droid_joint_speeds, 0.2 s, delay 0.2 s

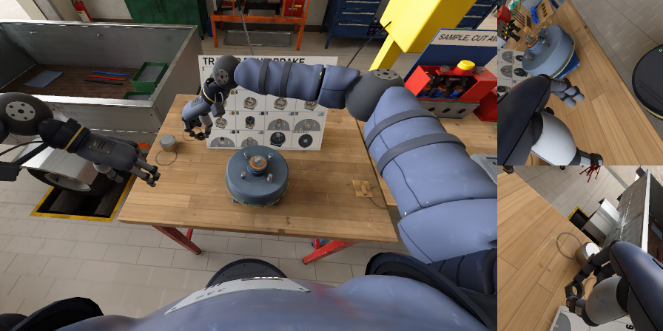R joints 87 14 -92 78 101 -52 -24, 548 91 967, 1 0 -100, 12 99 0, 8, tips 15 31 124, 18 64 125, 7 44 64, -10 41 57, -21 41 52. L joints 102 74 -108 116 125 -66 -68, 390 250 988, 0 0 -100, 17 99 0, 75, tips 15 -2 124, 24 -92 125, 6 -92 125, -10 -40 66, -21 -39 60. Torso joints 701. Base. Head -7 56. Camera 121 -9 1401, 55 -7 -83, -13 -99 0

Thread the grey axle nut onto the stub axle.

[-0.07, 0.07, 0.27, 0.00, 0.38, -0.80, -1.12, 1.00, 0.000, 0.000, 0.000, 0.000, 0.000, 0.000, 0.000, 0.000, 0.000, 0.002, 0.008, -0.004, 0.000, 0.000, 0.000, 0.00, 0.00, 0.00, 0.00, 0.00, 0.01, 0.00, 0.22, 0.000, 0.000, 0.000, 0.000, 0.000, 0.000, 0.000, 0.000, 0.000, 0.000, 0.000, 0.000, 0.000, 0.000, 0.000, 0.003, 0.000, 0.000, 0.00, 0.00, 0.00]
